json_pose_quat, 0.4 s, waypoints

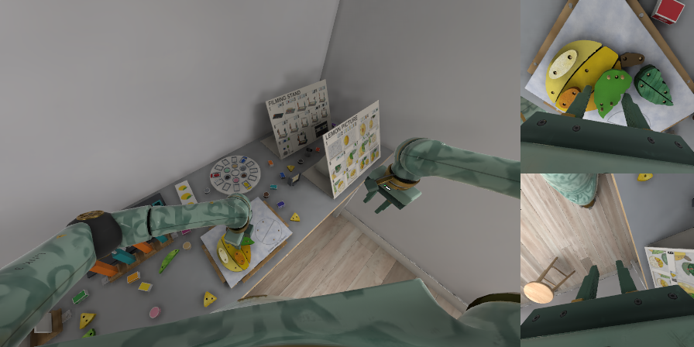R 334 -399 192, 0 -1 -100, 93 36 -1, 32. L 344 25 37, 0 0 -100, 88 -47 0, 55. Base. Head -8 50. Camera 113 -11 668, 64 -9 -77, -14 -99 0
{"right": {"position": [0.334, -0.399, 0.192], "rotation": [0.001, 0.566, 0.825, -0.004], "gripper": 0.032}, "left": {"position": [0.344, 0.025, 0.037], "rotation": [0.002, -0.857, -0.516, 0.000], "gripper": 0.055}, "base": [0.000, 0.000, 0.000], "head": [-0.141, 0.874]}

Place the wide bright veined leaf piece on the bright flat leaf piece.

{"right": {"position": [0.333, -0.398, 0.192]}, "left": {"position": [0.345, 0.025, 0.041], "rotation": [0.001, -0.858, -0.514, 0.001], "gripper": 0.053}}
